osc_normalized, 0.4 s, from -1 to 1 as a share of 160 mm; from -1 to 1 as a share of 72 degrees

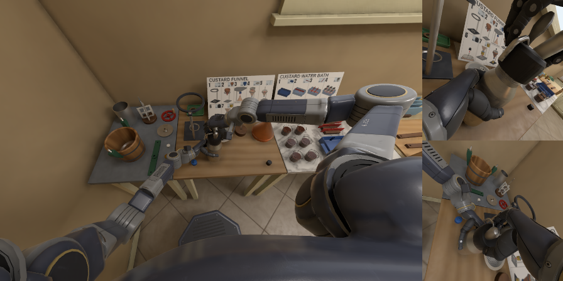R 474 -119 222, 2 0 -100, 65 76 2, 58, tips 14 11 124, 20 84 126, 4 83 125, -13 73 122, -28 76 109. L 470 -131 94, -28 -89 -35, -95 30 -1, 65, tips 16 -7 124, 21 -86 125, 4 -88 125, -13 -91 121, -28 -90 109. Base. Head -13 57. Camera 101 -16 768, 53 -12 -84, -22 -98 0

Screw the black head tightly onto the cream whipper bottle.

[0.002, -0.005, 0.005, 0.000, 0.000, -0.470, 0.10, 0.000, 0.000, 0.000, 0.000, 0.000, 0.000, 0.000, 0.000, 0.000, 0.000, 0.000, 0.000, 0.000, 0.000, 0.000, 0.000, 0.000, 0.000, 0.000, 0.000, 0.000, -0.04, 0.000, 0.000, 0.000, 0.000, 0.000, 0.000, 0.000, 0.000, 0.000, 0.000, 0.000, 0.000, 0.002, -0.005, 0.000, 0.000, 0.000, 0.000, 0.000, 0.000]
